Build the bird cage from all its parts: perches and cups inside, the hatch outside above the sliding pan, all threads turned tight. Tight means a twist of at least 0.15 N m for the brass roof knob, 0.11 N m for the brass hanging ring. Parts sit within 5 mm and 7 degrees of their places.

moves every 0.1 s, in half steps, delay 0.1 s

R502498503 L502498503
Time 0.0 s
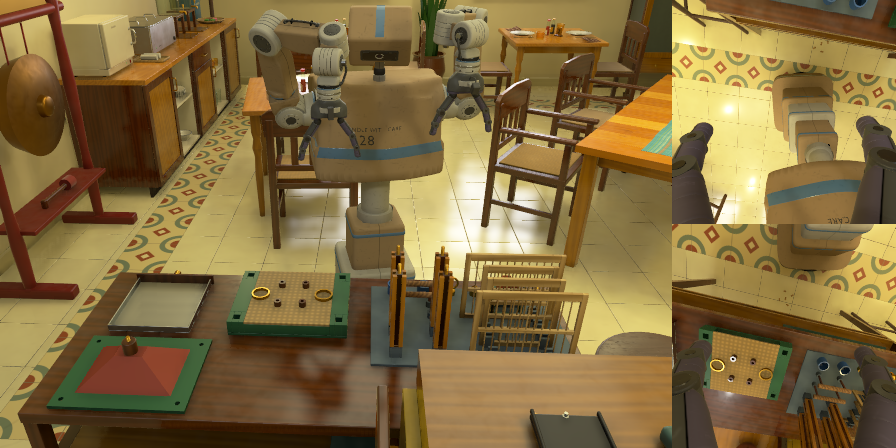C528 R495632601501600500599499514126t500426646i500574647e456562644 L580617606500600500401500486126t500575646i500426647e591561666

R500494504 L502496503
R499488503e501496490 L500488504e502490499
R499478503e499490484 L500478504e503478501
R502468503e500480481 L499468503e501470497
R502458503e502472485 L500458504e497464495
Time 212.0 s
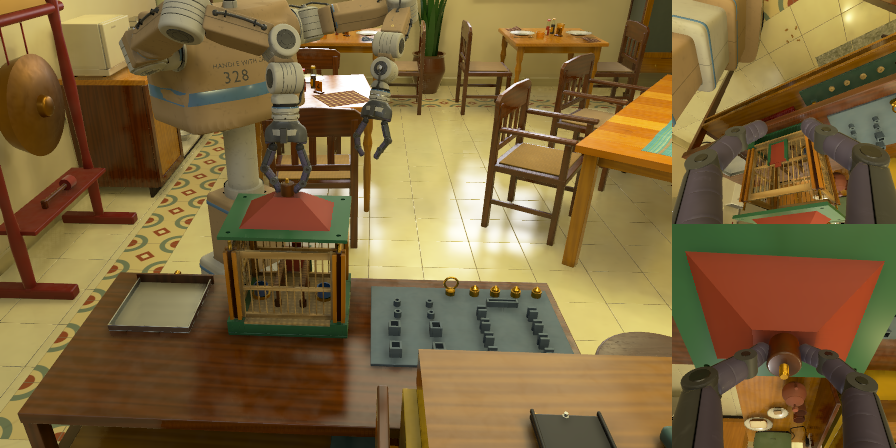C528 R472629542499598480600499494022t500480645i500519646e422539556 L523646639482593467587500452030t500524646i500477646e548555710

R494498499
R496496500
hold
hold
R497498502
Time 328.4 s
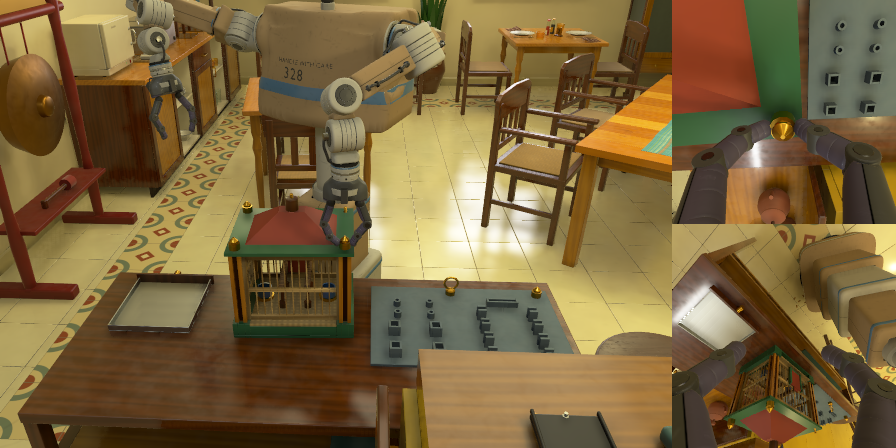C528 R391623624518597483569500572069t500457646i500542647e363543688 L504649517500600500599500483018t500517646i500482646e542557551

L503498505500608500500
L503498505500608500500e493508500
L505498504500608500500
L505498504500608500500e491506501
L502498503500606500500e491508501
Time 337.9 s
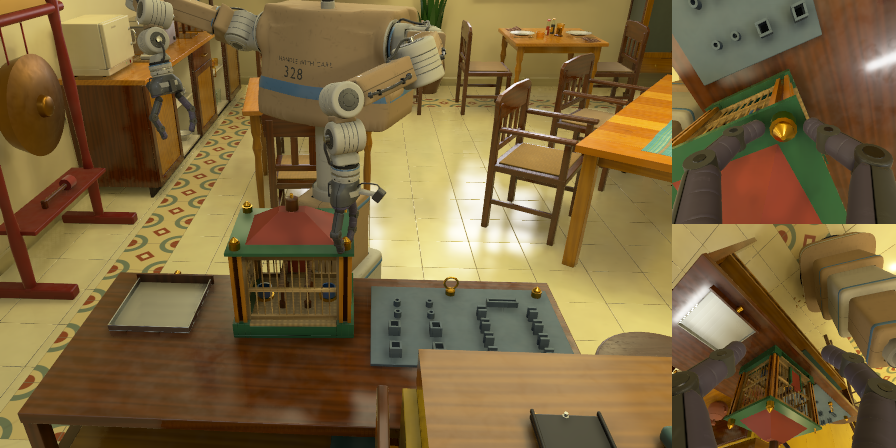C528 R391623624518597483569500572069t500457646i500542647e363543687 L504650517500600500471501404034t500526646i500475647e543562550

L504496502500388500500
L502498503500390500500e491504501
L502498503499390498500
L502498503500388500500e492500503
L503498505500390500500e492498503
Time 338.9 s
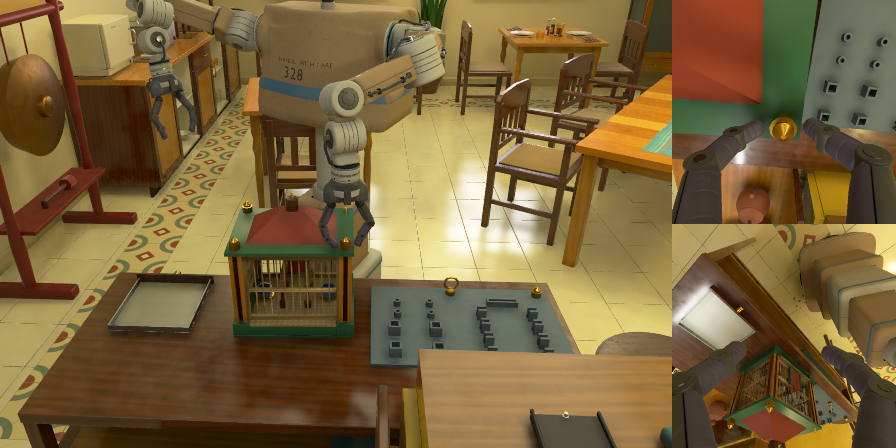C528 R391623624518597483569500572069t500457646i500542647e363543688 L504650517500600500598500519034t500526646i500475647e543562551

L504496502500386500500e496496500
L504496502500390500500
L503498505500394500500t500495500i500505500e494512499
L502498503499410498500
L504498502499438498500t500495500i500505500
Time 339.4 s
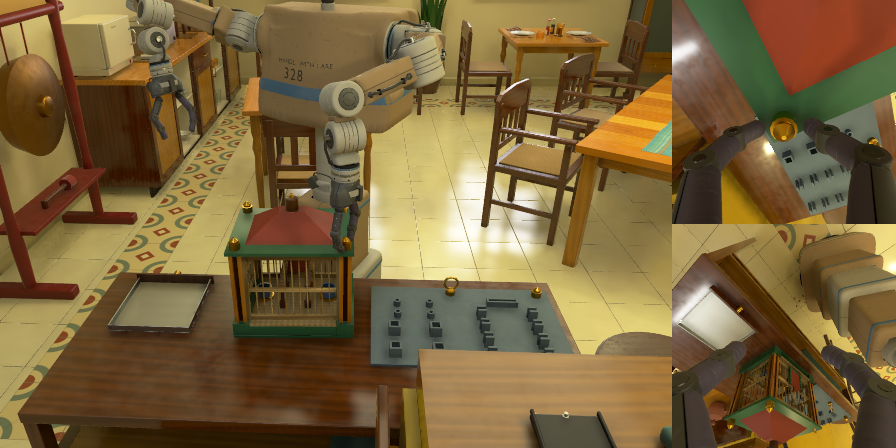C528 R391623624518597483569500572069t500457646i500542647e363543687 L504650518500600501533499594032t500525646i500476647e543563550

L505500504500468500500t500495500i500505500
L504498502498488501500t500495500i500505500
Lt500499500i500501500
Lt500496498i500507497
L502498503500504500500t500492496i500513495
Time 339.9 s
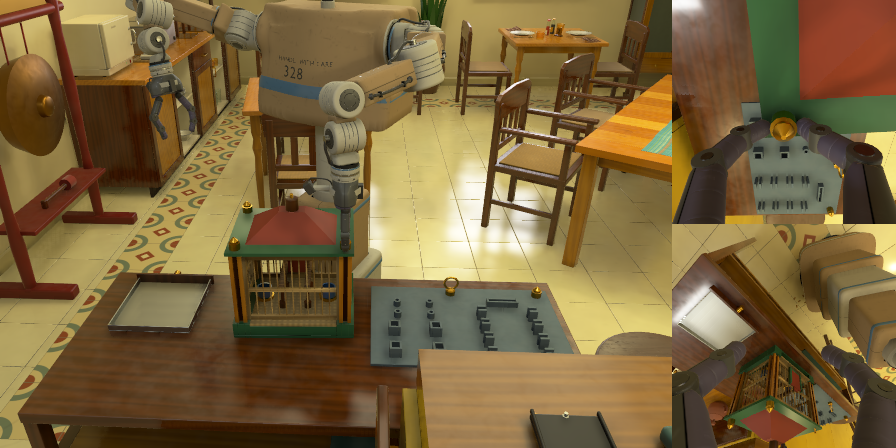C528 R391623624518597483569500572069t500457646i500542647e363543687 L504650518500600500504500600022t500519647i500481647e543564550

L502498503500524500500t500488495i500517493e491490501
L502496503501548502500t500489496i500516494
L502496503501576502500
L502496503500598500500
L502496503500610500500
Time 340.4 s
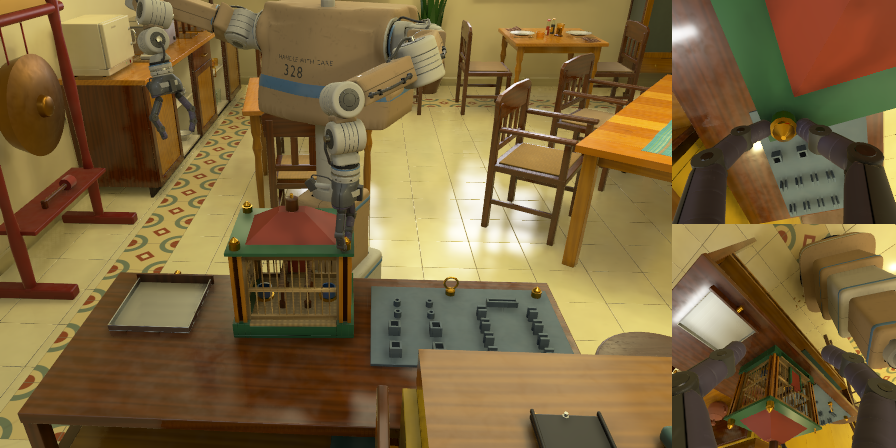C528 R391623624518597483569500572069t500457646i500542647e363542687 L504650517500600500536500593020t500518646i500482646e543562550

L502496503500612500500
L503496505500612500500
L503496505500610500500
L503496505500612500500e490494504
L503496505500610500500
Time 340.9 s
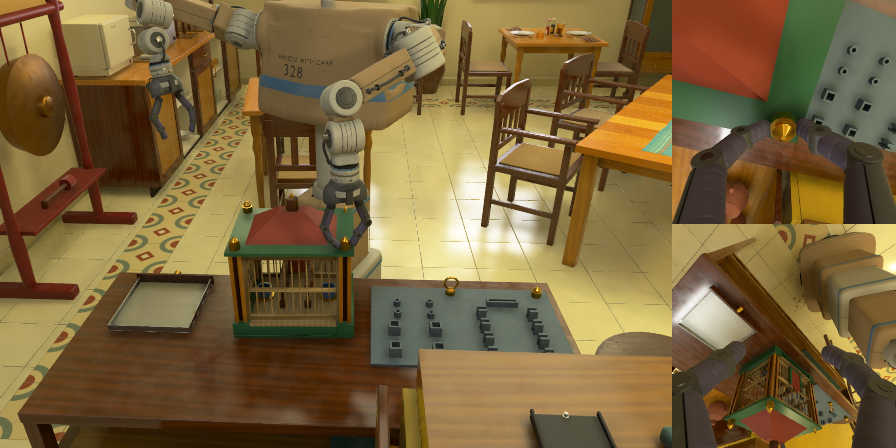C528 R391623624518597483569500572069t500457646i500542647e363542687 L504650518500600500599500517020t500518646i500482646e542558551

L503496505500612500500e489506502
L503496505500612500500
L505498504500612500500e491504501
L505498504500610500500e491506501
L505496504500612500500e491508501
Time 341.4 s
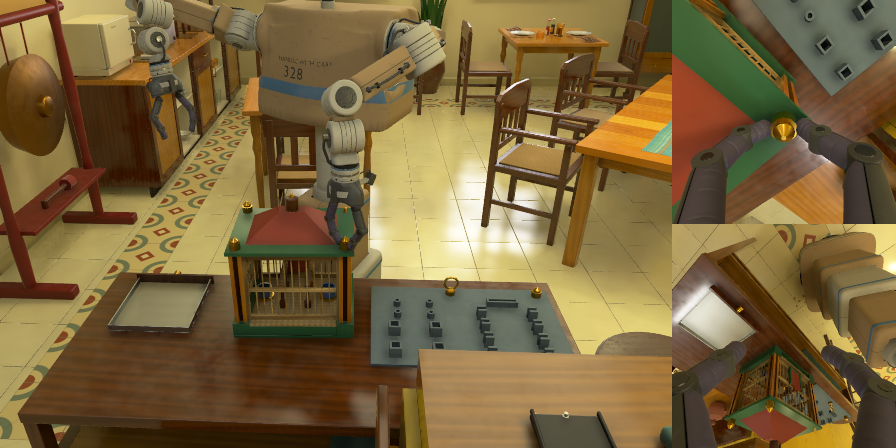C528 R391623624518597483569500572069t500457646i500542647e363543688 L504650518500600500565500424020t500518646i500482646e542557551

L505496504500612500500
L505498504500612500500e491504501
L505498504500610500500e493510500
L505498504500610500500
L505498504500610500500e489502502
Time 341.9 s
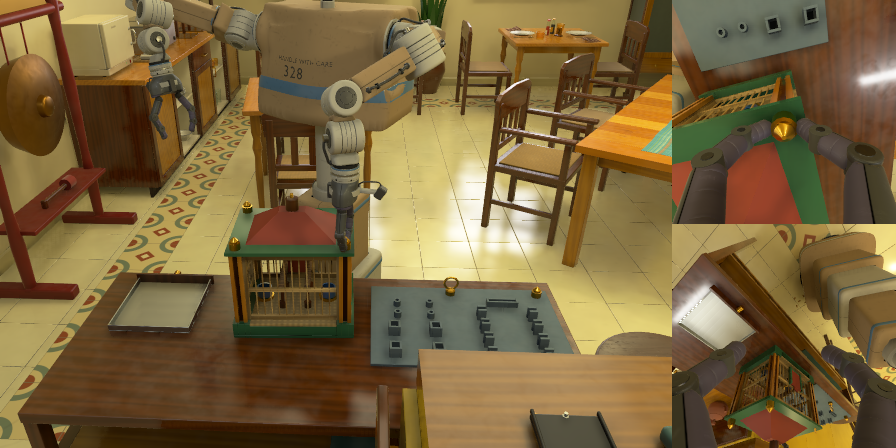C528 R391623624518597483569500572069t500457646i500542647e363543688 L504650518500600500467500406020t500518646i500482646e542557551

L505496504500612500500e491506501
L506498501500612500500e493510500
L506498501500610500500
L506496501500612500500e489502502
L504496502500612500500e491506501
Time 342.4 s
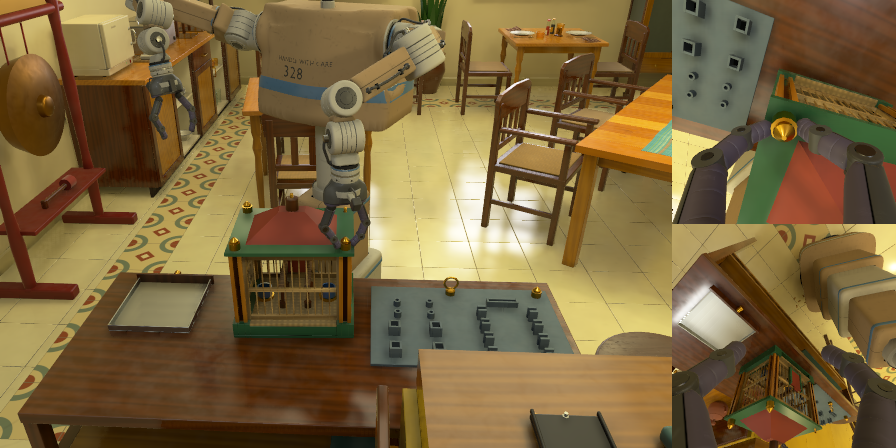C528 R391623624518597483569500572069t500457646i500542647e363543687 L504650518500600500402500479020t500519646i500482646e542557551

L504498502500606500500t500492497i500512496e497508499
L504498502500590500500t500497499i500504499
L504496502500564500500t500501500i500499500
L504496502500534500500t500503500i500497500
L504498502500508500500t500505500i500495500
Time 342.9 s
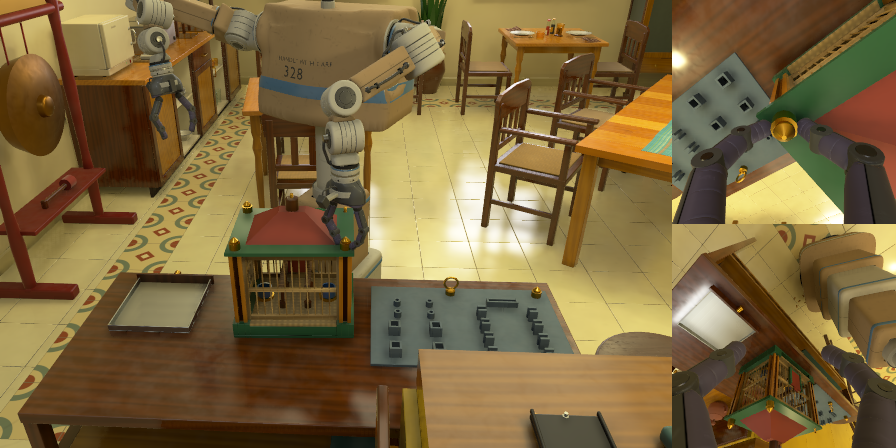C528 R391623624518597483569500572069t500457646i500542647e363543687 L504650518501600500421500561022t500520646i500481647e542557551

L502498503501478502500t500506500i500494500
L502498503500452500500t500503500i500496500
L504498502500422500500t500501500
L503498501498400501500
L504498502500392500500
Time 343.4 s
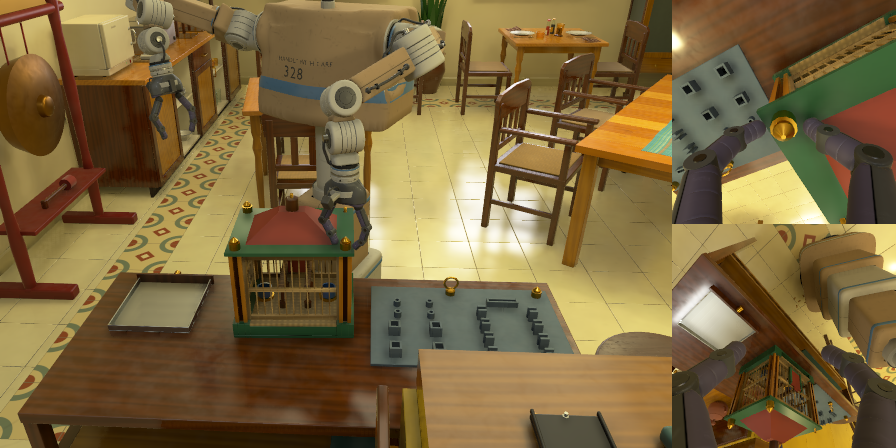C528 R391623624518597483569500572069t500457646i500542647e363543687 L504650518500600500407500536033t500526646i500475647e542558551

L504498502500390500500
L504498502500388500500e496514498
L502498503500390500500e493504500
L502498503499390498500
L503498505499390498500e493504500
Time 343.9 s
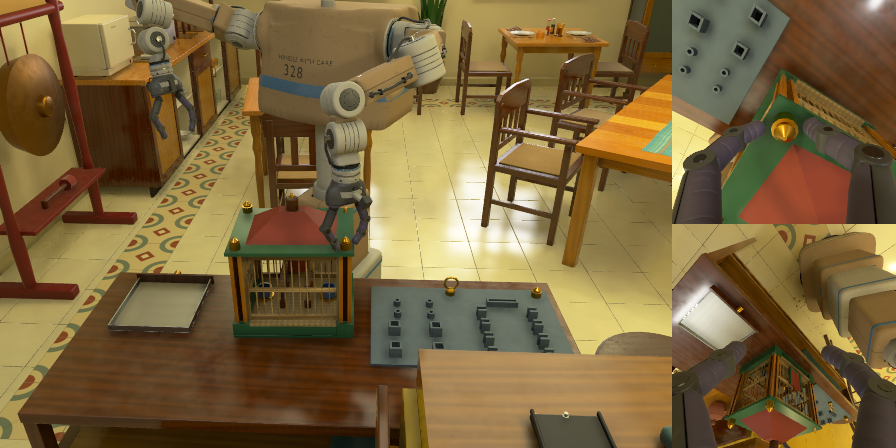C528 R391622624518597483569500572069t500457646i500542647e363542687 L504650517500600500421500438034t500526646i500475647e543562550

L503496505500390500500e494498502
L504496502500390500500e494496502
L503498501500388500500
L502498503500386500500e491502501
L502498503500388500500e491496501
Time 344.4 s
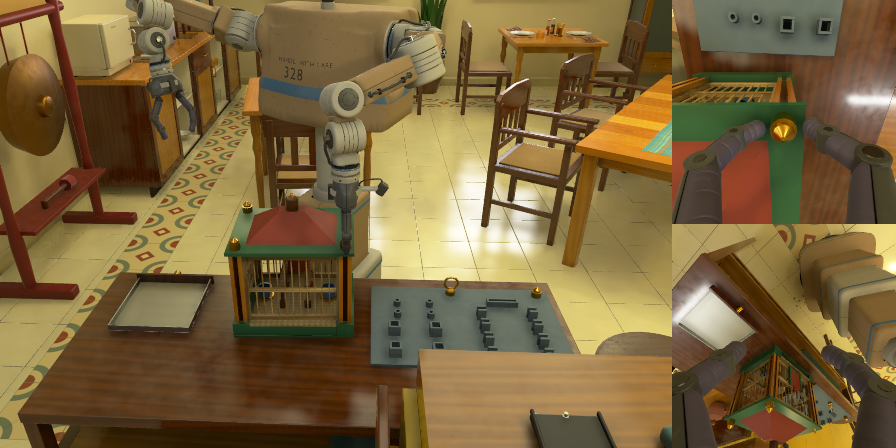C528 R391623624518597483569500572069t500457646i500542647e363543688 L504650517500600500513500401034t500526646i500475647e543562550

L502498503500392500500
L505498504500388500500e492504503
L505498504500386500500e494498502
L504496502500386500500
L504498502500388500500e493506500
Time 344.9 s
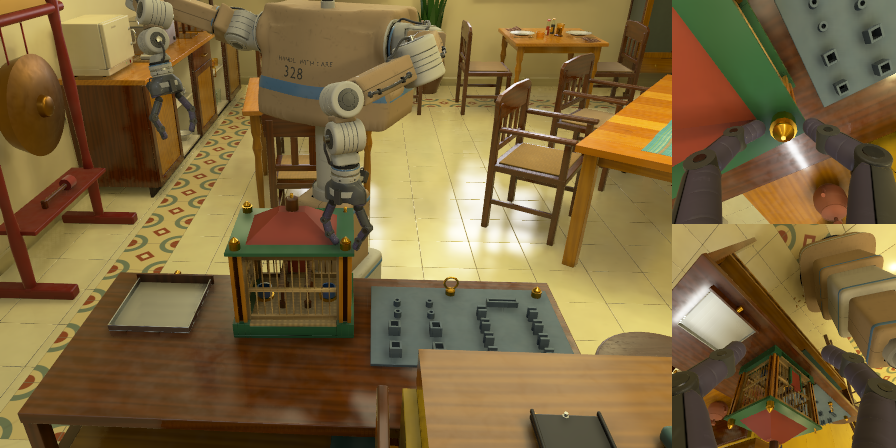C528 R391623624518597483569500572069t500457646i500542647e363543687 L504650518500600500592500460034t500526646i500475647e543562550

L504498502500390500500e494496502
L502498503500390500500
L502496503500390500500e493502500
L504496502500390500500e493498500
L504498502500390500500
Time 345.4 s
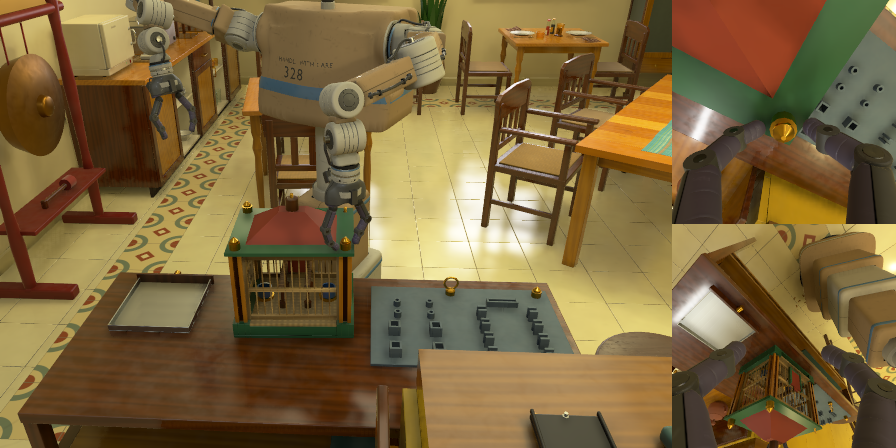C528 R391622624518597483569500572069t500457646i500542647e363543687 L504650518500600501580500559034t500526646i500475647e543562550

L503500505499392498500t500495500i500505500e494512499
L504498502499410498500e493502500
L502496503500436500500t500495500i500505500
L502496503500464500500t500495500i500505500
Lt500495500i500505500
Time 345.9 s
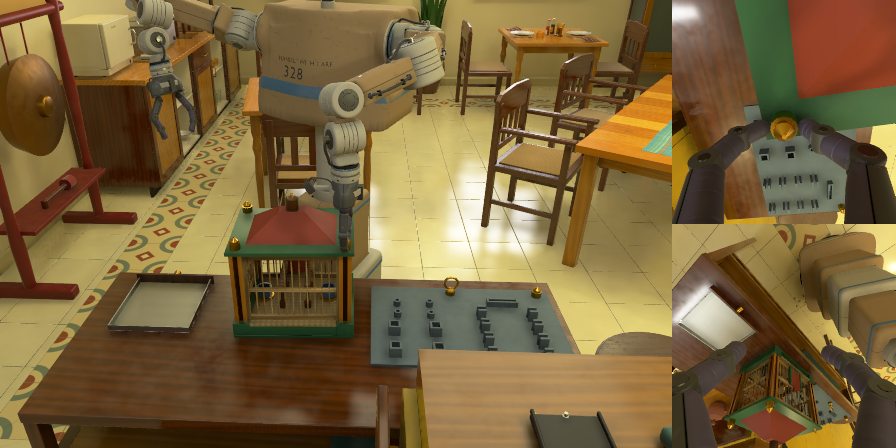C528 R391623624518597483569500572069t500457646i500542647e363543687 L504650518501600500507499600024t500521646i500480647e543563550

Lt500499500i500501500
Lt500496498i500507497
L504498502498504501500t500491496i500514494
L504498502500522500500t500483492i500525488
L504498502500546500500t500476488i500533482
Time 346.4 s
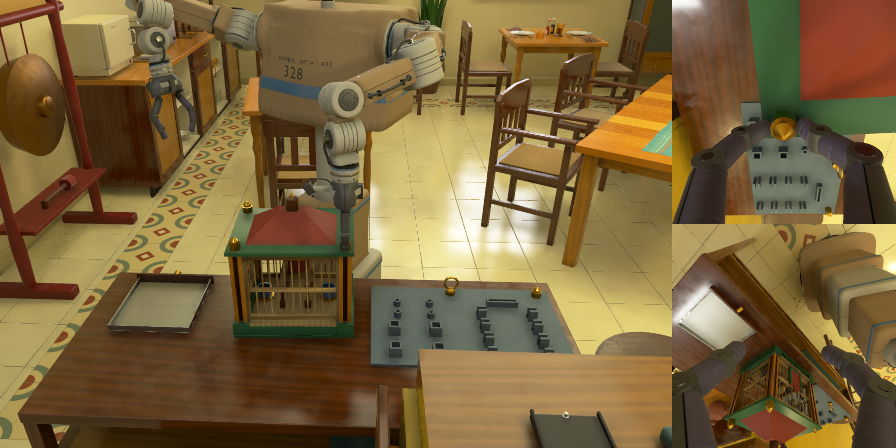C528 R391623624518597483569500572069t500457646i500542647e363543687 L504650518501600500503500600019t500518646i500482646e543563550

L502496503501574502500t500477489e492484503
L503496505501598502500
L503496505500610500500i500533483
L502496503500610500500
L503496505500610500500
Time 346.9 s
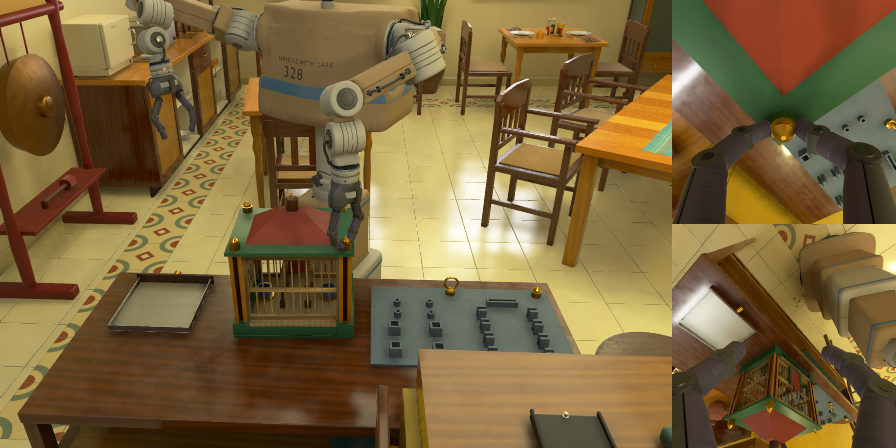C528 R391623624518597483569500572069t500457646i500542647e363543687 L504650518500600500569500572017t500517645i500483645e542559551

L503496505500612500500e494496502
L503496505500610500500
L503496505501610502500e489500502
L503496505500612500500e491506501
L503496505500610500500e493510500
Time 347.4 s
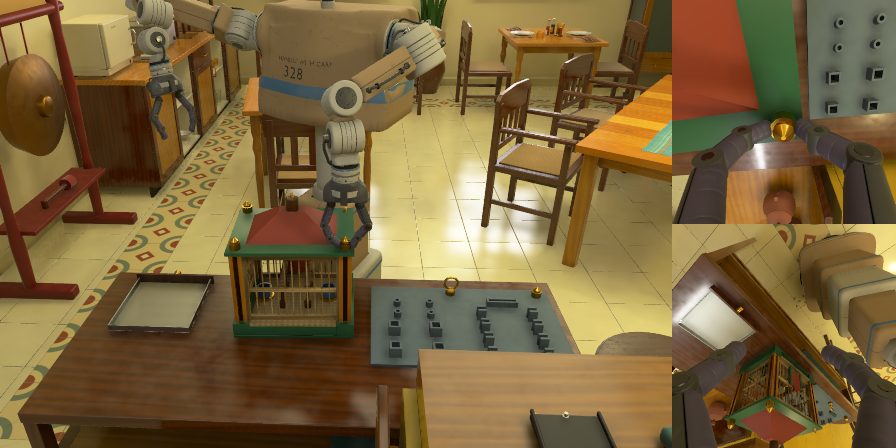C528 R391623624518597483569500572069t500457646i500542647e363543688 L504650518500600500598500479017t500517645i500483646e542557551

L505496504500610500500
L505496504500610500500e489502502
L505496504500612500500
L505496504500606500500e489502502
L505496504500576500500
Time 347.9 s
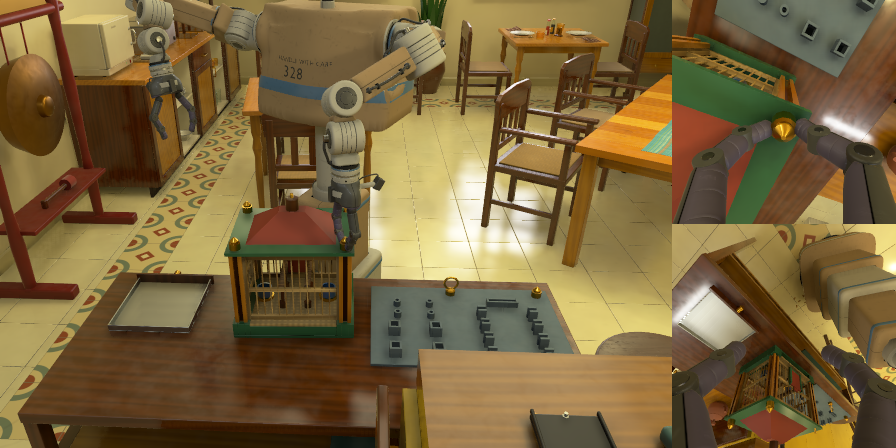C528 R391623624518597483569500572069t500457646i500542647e363543688 L504650518500600500532500405017t500517645i500483646e542557551

L507496503500548500500e493512500
L508496505500534500500
L508496505500530500500
L507496503500530500500
L507496503500530500500
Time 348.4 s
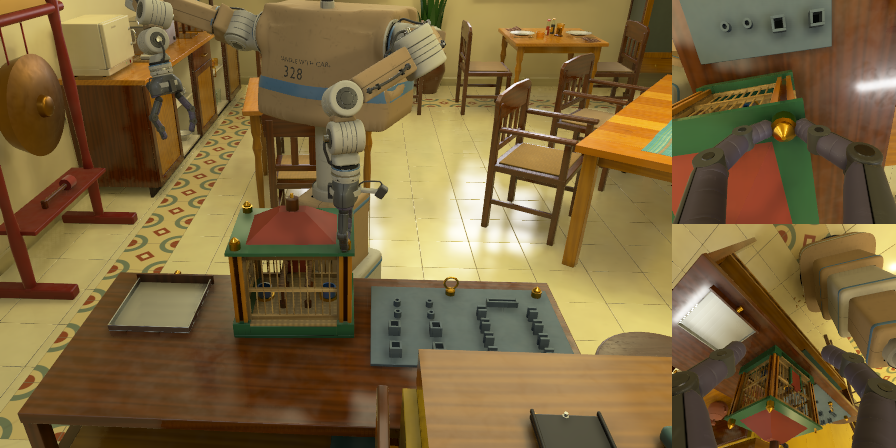C528 R391623624518597483569500572069t500457646i500542647e363543688 L504650518500600500483500402017t500517645i500484646e543557551

L507496503499530498500e491506501
L507496503499528498500
L507496503500522500500
L507496503500514500500
L507496503500510500500
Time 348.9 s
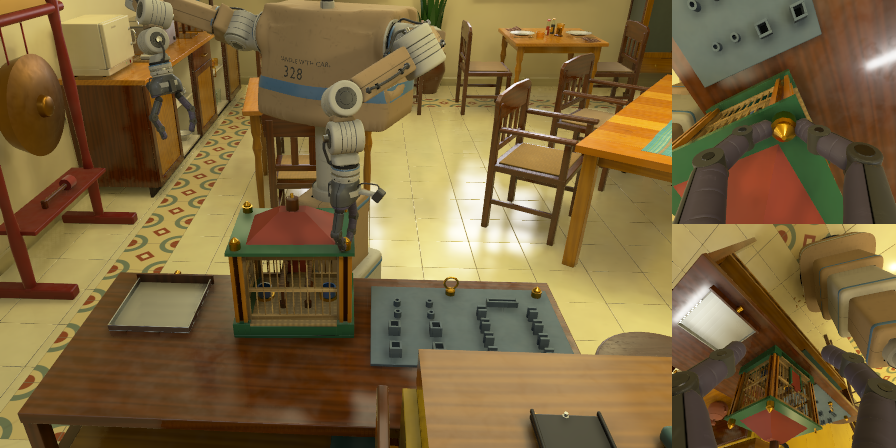C528 R391623624518597483569500572069t500457646i500542647e363543688 L504650518500600500458500409017t500517645i500484646e542557551

L507496503500510500500
L507496503500510500500
L507496503500510500500
L507496503500510500500
L507496503500510500500
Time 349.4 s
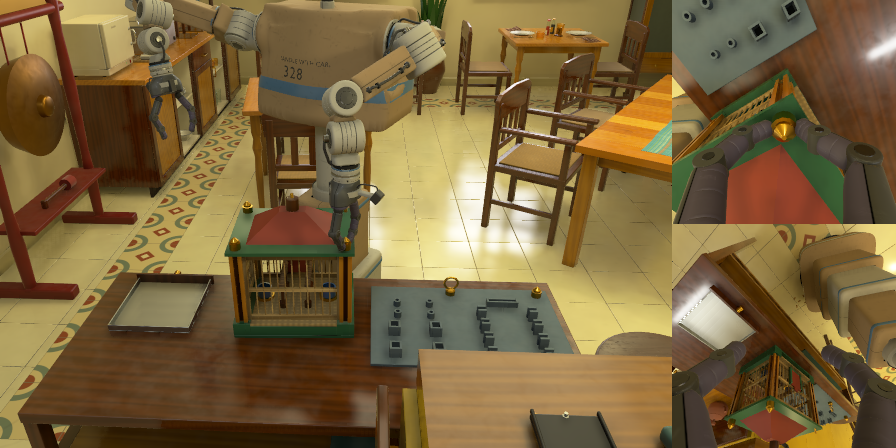C528 R391623624518597483569500572069t500457646i500542647e363543688 L504650518500600500449500414017t500517645i500484646e542557551

L507496503500508500500e493510500
L507496503500508500500e493510500
L507496503500510500500e491506501
L507496503499512498500e491506501
L507496503499518498500
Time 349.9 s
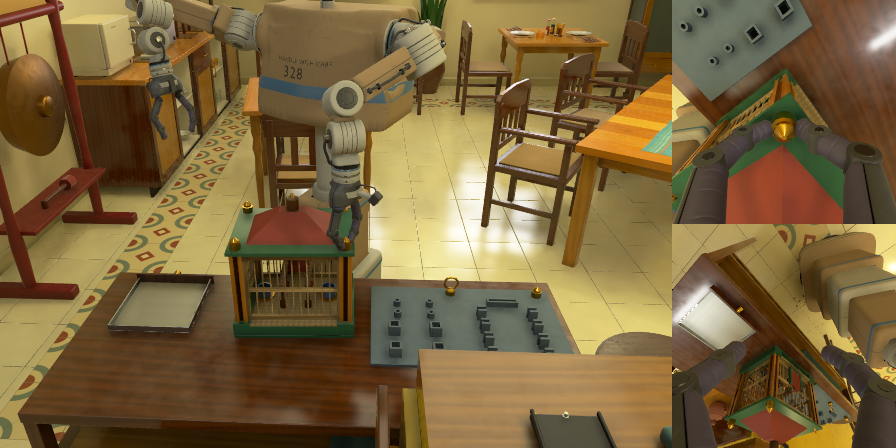C528 R391623624518597483569500572069t500457646i500542647e363543688 L504650518500600500441500419017t500517645i500484646e543557551

L507496503500526500500
L507496503500530500500
L507496503500530500500e497508499
L507496503500530500500
L507496503500530500500
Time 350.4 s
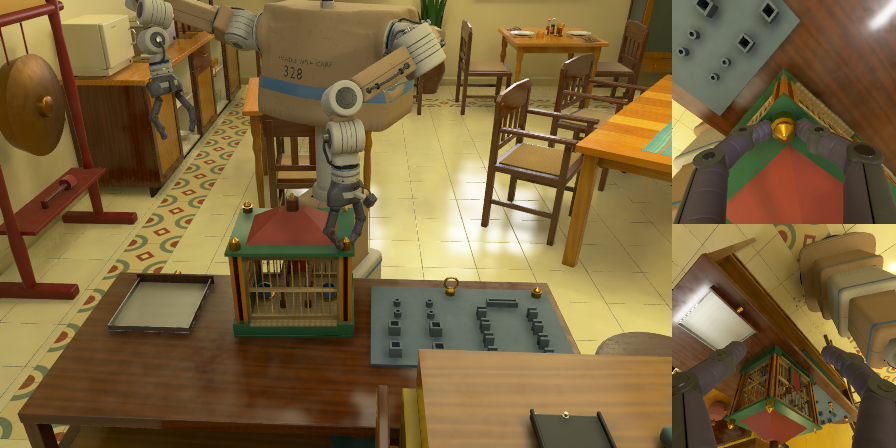C528 R391623624518597483569500572069t500457646i500542647e363543688 L504650518500600500424500435016t500517645i500484646e543557551

L507496503500522500500
L506496506500514500500
L506496506500512500500
L504498502500496500500
hold
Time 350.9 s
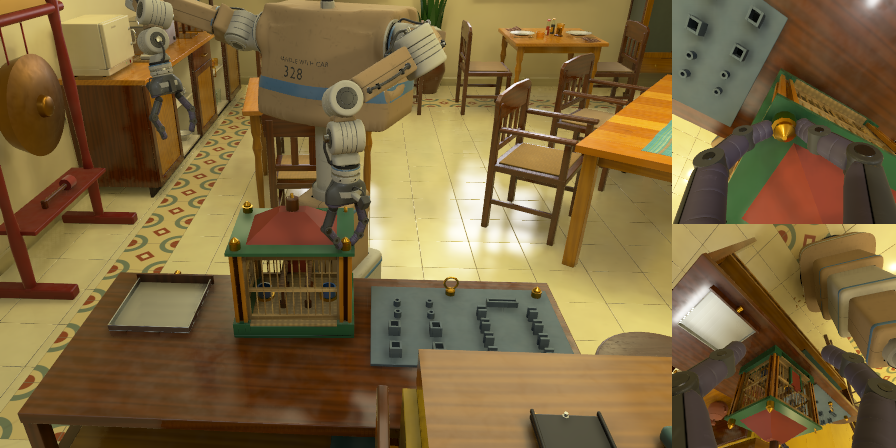C528 R391623624518597483569500572069t500457646i500542647e363543688 L504650518500600500413500450016t500517645i500484646e543557551

hold
hold
hold
L504496502500508500500
L504496502500514500500
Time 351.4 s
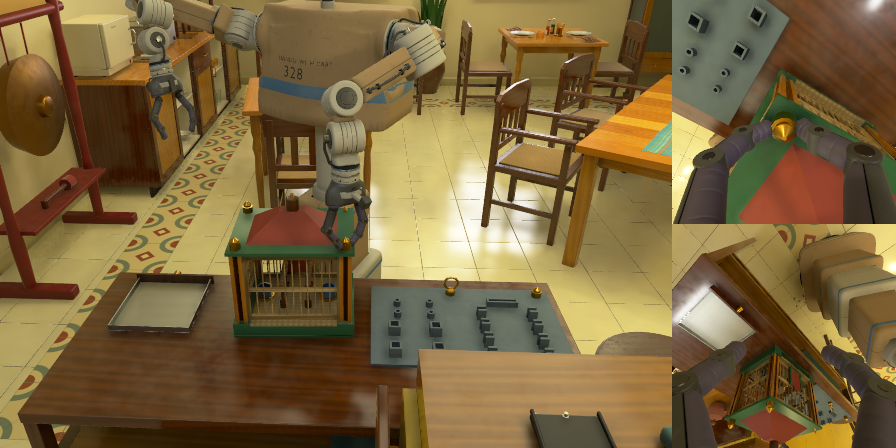C528 R391623624518597483569500572069t500457646i500542647e363543687 L504650518500600500415500447016t500517645i500484646e542557551

L504498502500518500500
L504498502500516500500
L504496502500510500500
hold
hold
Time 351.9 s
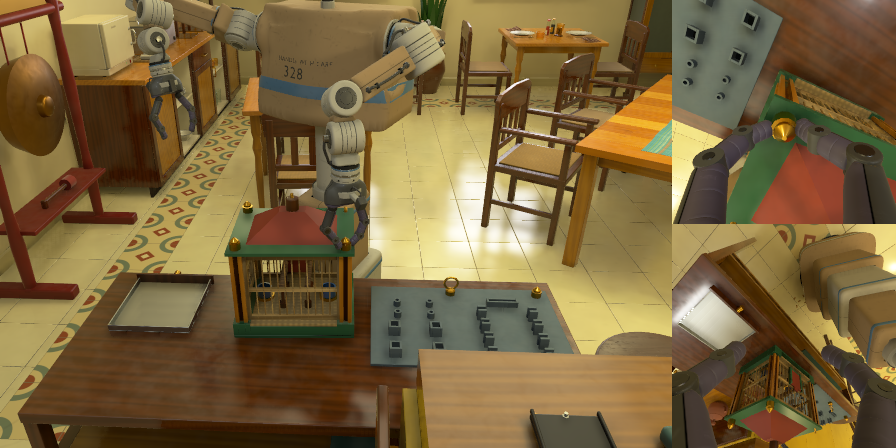C528 R391623624518597483569500572069t500457646i500542647e363543687 L504650518500600500410500457016t500517645i500484646e542557551

Lt500482492i500525488
Lt500494498i500509497
Lt500501500i500499500
Lt500503500i500497500
Lt500504500i500496500
Lt500507500i500493500
Lt500505500
hold
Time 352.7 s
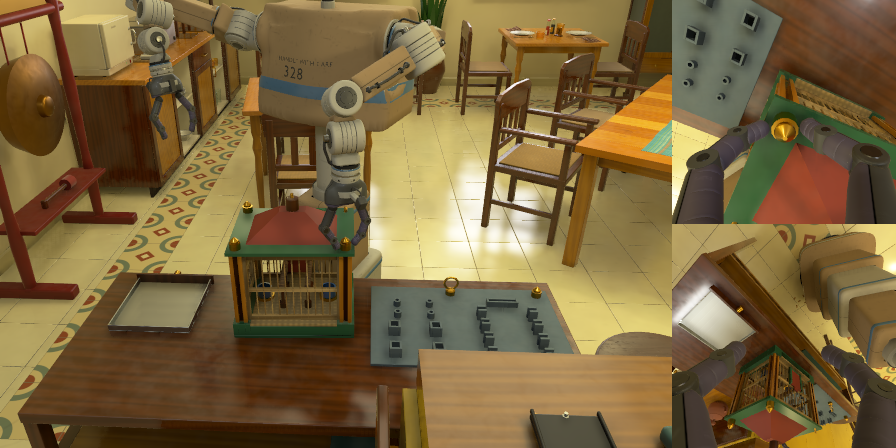C528 R391623624518597483569500572069t500457646i500542647e363543687 L504650517500600500409500457030t500524646i500478646e542557551

hold
hold
L504498502498496501500
L504498502498478501500
L504496502500454500500
L504496502500424500500
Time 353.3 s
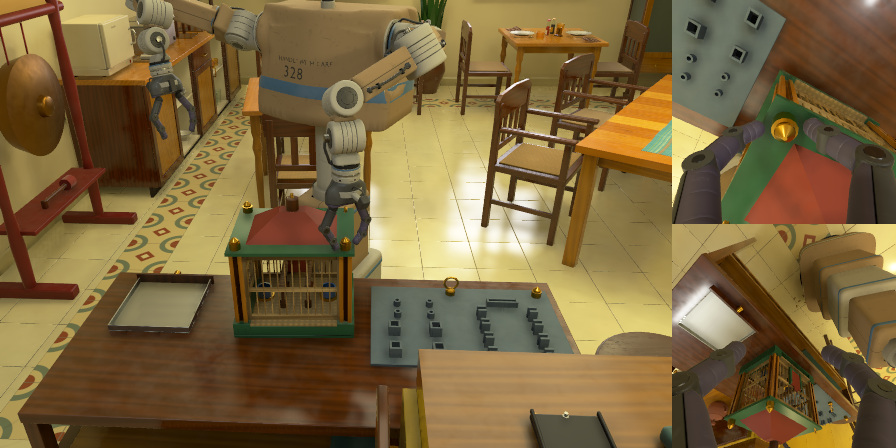C528 R391623624518597483569500572069t500457646i500542647e363543687 L504650517500600500415500447034t500526646i500475646e543557551

L502496503501402502500
L504496502501392502500
L504494502500388500500
L503494505500390500500e494508502
L503496505500390500500e492498503
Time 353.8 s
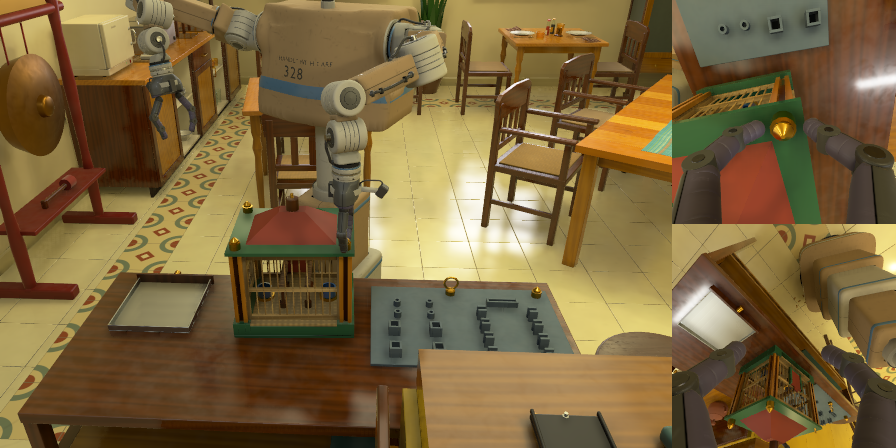C528 R391623624518597483569500572069t500457646i500542647e363543687 L504649517500600500493500400034t500526646i500475646e544562550

L504494502500388500500e489496502
L502492503500394500500e491498501
L502496503500410500500e491498501
L504498502501434502500
L503496501501464502500
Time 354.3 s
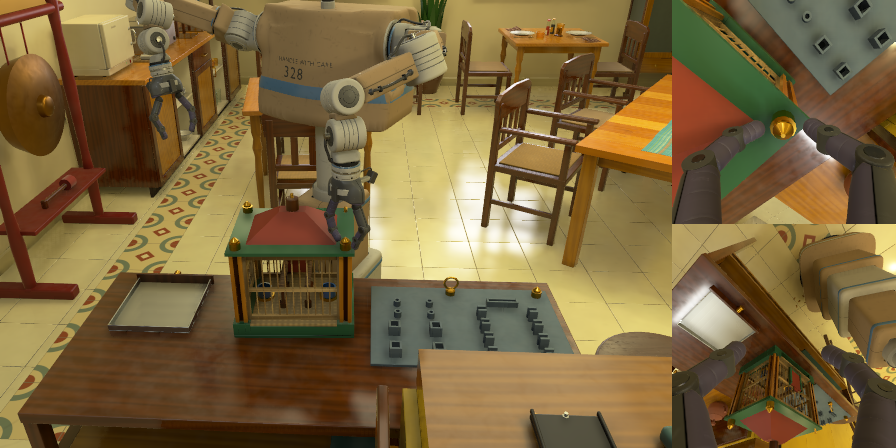C528 R391623624518597483569500572069t500457646i500542647e363543687 L504649518500600499575500434034t500526646i500475646e544561550

hold
hold
hold
L505470504500498500500t500501500i500499500e495478503
L513448506500494500500e505460504
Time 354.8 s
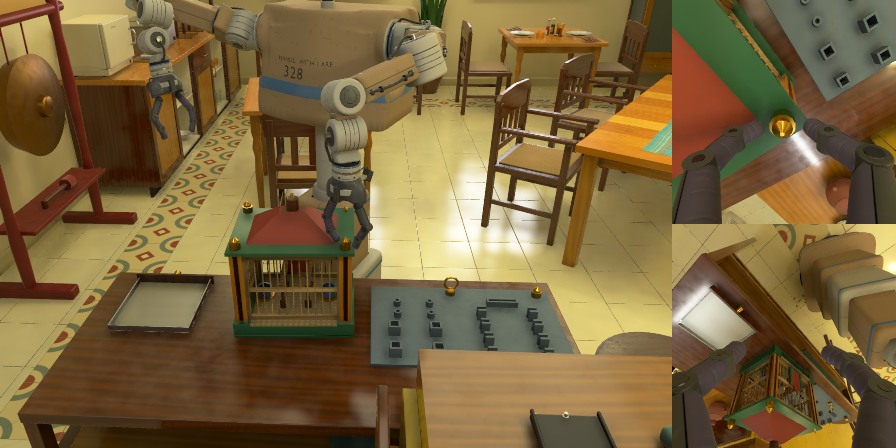C528 R391623624518597483569500572069t500457646i500542647e363543687 L504648517500600500581500442034t500526646i500475646e544561550

L550458511500490500500e545464500
L586484517500488500500e582478498
L605502521500488500500e595488501
L609514523502488499500
L601524526502488499500
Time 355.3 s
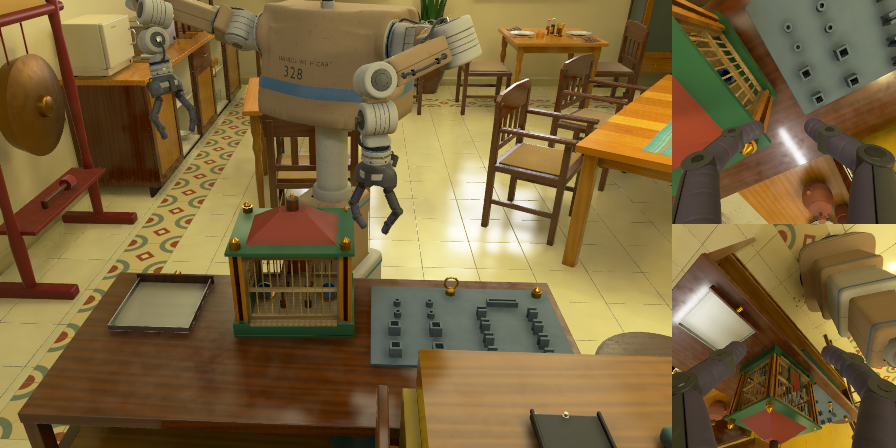C528 R391622624518597483569500572069t500457646i500542647e363543687 L522642521500600499587500450036t500527646i500474646e561553551

L595532528500488500500
L593538531500490500500
L596542532502488499500
L595542530500488500500
L595540530500488500500
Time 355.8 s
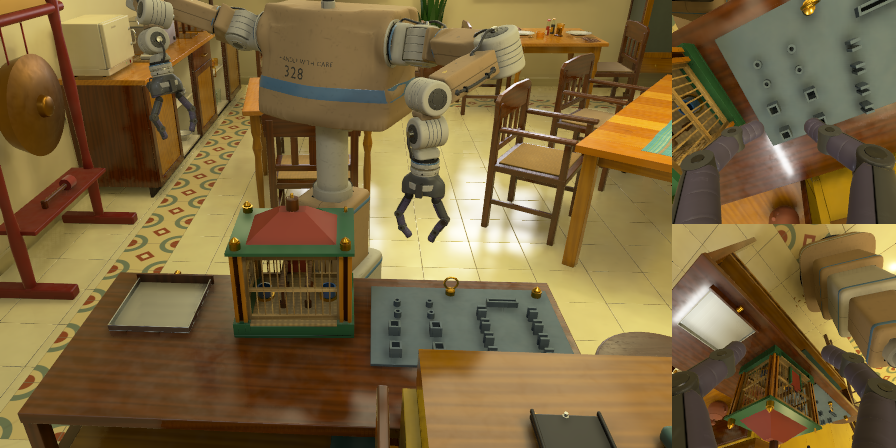C528 R391623624518597483569500572069t500457646i500542647e363543687 L548653528500600500592500460036t500527646i500474646e585559556

L593538531500488500500
L592540530500490500500
L592540530499490498500
L592540530499488498500
L590540531500488500500
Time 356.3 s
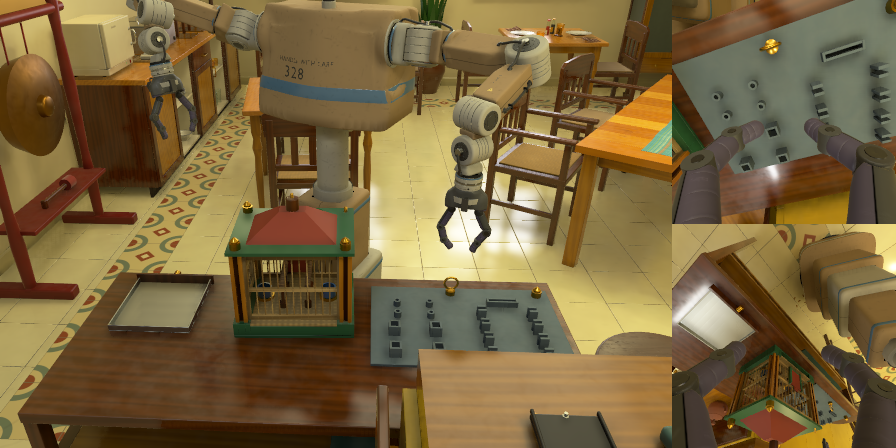C528 R391622624518597483569500572069t500457646i500542647e363543687 L573664536500600500595500470036t500527646i500474646e605566568

L593540531500488500500
L593540531499488498500
L593540531499488498500
L592538530500488500500
L589538529500488500500
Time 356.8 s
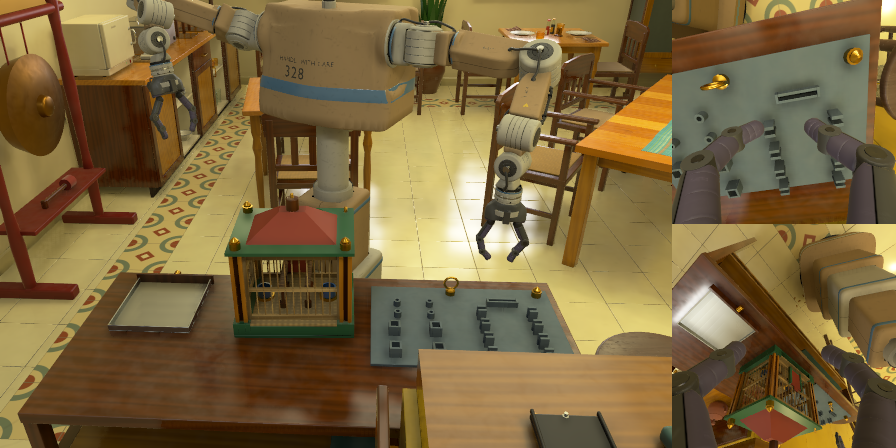C528 R392622624518597483569500572069t500457646i500542647e363543687 L598676544500600500598500481036t500527646i500474646e616571581

L593542531499488498500
L589542529499488498500
L577552520497490499500
L562562513497490499500e474522467
L540554508499492498500e473534468
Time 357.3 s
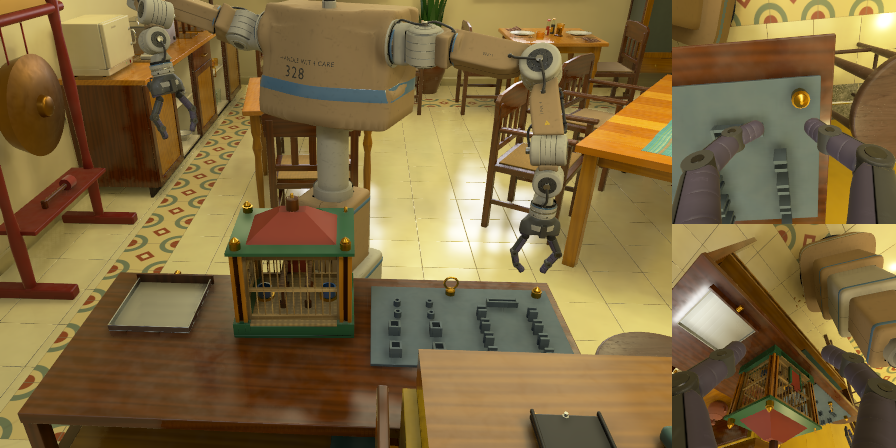C528 R392622624518597483569500572069t500457646i500542647e363543687 L622690550500600500600500491036t500527646i500474646e618573584

L522542505500494500500e482536486
L510522505
L504506507
hold
hold
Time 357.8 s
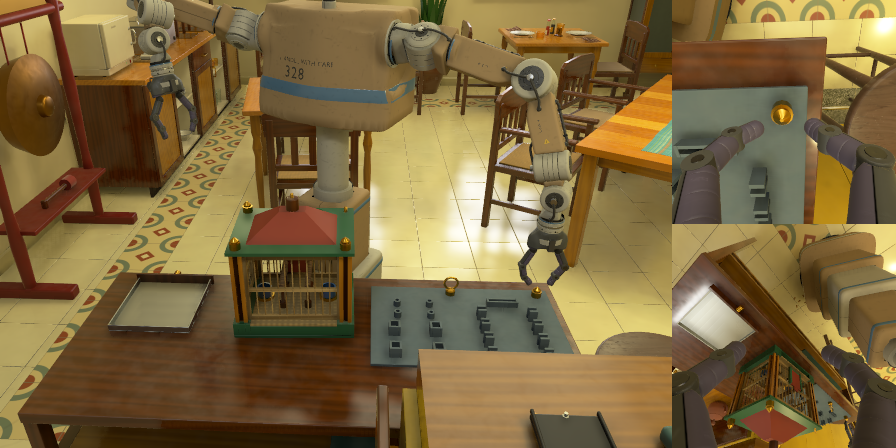C528 R392622624518597483569500572069t500457646i500542647e363543687 L626698551500600500600500495036t500527646i500474646e614580579

hold
hold
L498496501
L497496502
hold
hold
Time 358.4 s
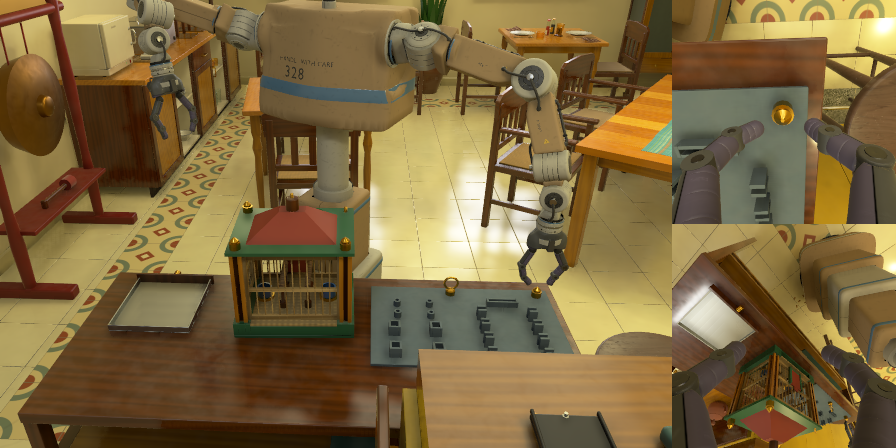C528 R392622624518597483569500572069t500457646i500542647e363543687 L626698551500600500600500495036t500527646i500474646e614580579

hold
L497514502500498500500
L497530502
L499532503499498498500
L499526503
L499512503
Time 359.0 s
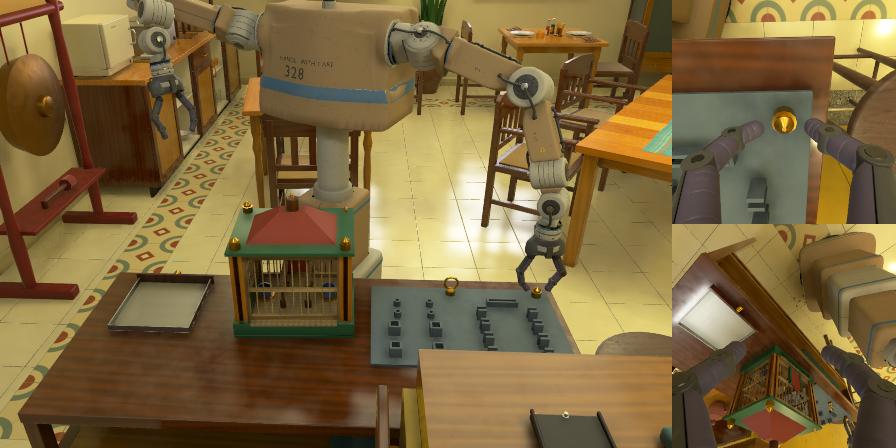C528 R391622624518597483569500572069t500457646i500542647e363543687 L625703550500600500600500496036t500527646i500474646e611584577

L499502503
hold
Lt500496500i500504500
hold
Lt500496500i500504500
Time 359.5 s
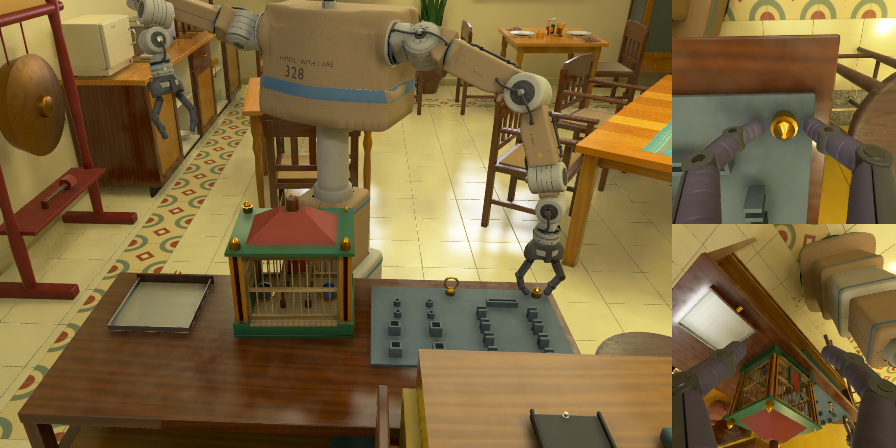C528 R392622624518597483569500572069t500457646i500542647e363543687 L626705550500600500600500496032t500525646i500476646e610586577

Lt500496500i500504500
Lt500496500i500504500
Lt500496500i500504500
Lt500496500i500504500
Lt500498499i500503499
Lt500494497i500510496
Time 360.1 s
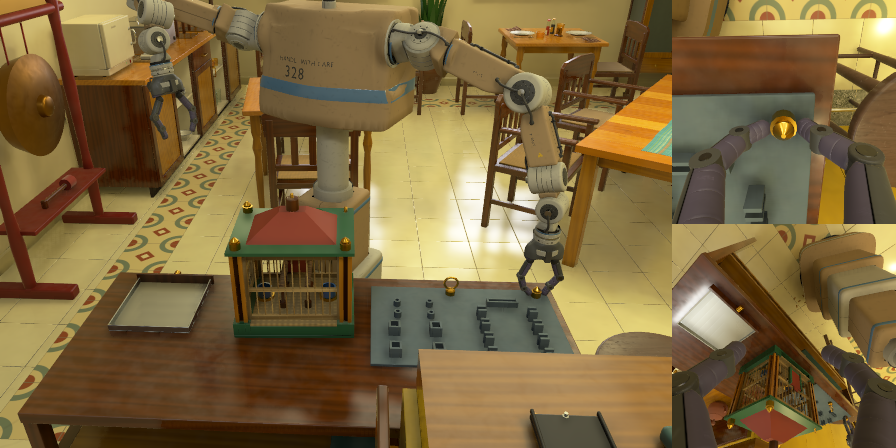C528 R392622624518597483569500572069t500457646i500542647e363543687 L626705550500600500600500496022t500519646i500480647e610586577

Lt500489495i500517493
Lt500488496i500518493
hold
hold
L499470503t500495498i500508497
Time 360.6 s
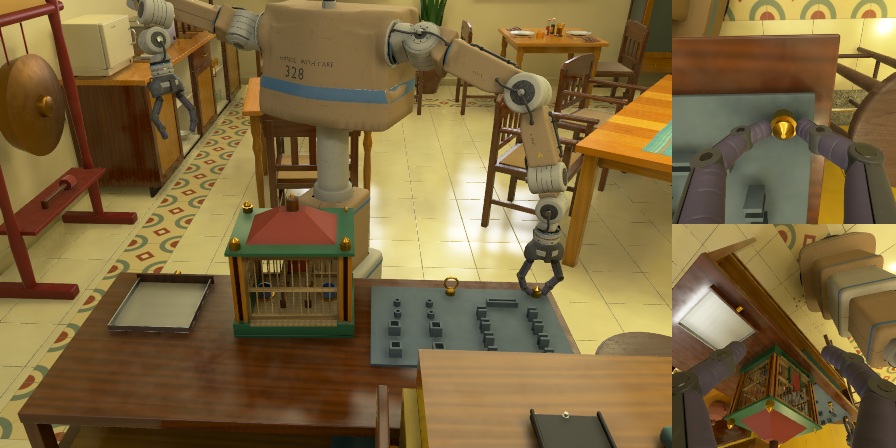C528 R392622624518597483569500572069t500457646i500542647e363543687 L626706550500600500600500496019t500518645i500482646e610586577

L499442503500498500500t500496499i500506499
L493418504500494500500t500495498i500508498
L482408502500490500500t500493498i500510497
L452420499501488502500t500492497i500512495
L422440497501488502500t500491497i500514495
